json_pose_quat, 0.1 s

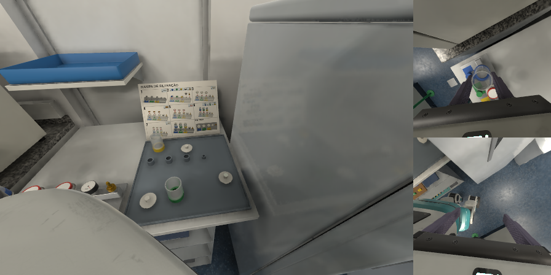R 161 -243 1179, 0 0 -100, 0 -100 0, 128. L -24 717 1009, 0 0 -100, 93 37 0, 55. Base. Head 31 40. Camera 143 44 1374, 65 40 -64, 52 -85 0
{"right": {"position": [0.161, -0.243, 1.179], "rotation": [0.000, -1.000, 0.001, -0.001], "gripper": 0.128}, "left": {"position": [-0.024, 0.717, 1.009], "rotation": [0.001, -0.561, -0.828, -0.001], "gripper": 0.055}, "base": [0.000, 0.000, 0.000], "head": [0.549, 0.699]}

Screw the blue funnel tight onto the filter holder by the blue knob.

{"left": {"position": [-0.024, 0.716, 1.009], "rotation": [0.001, -0.733, -0.681, -0.001], "gripper": 0.045}}
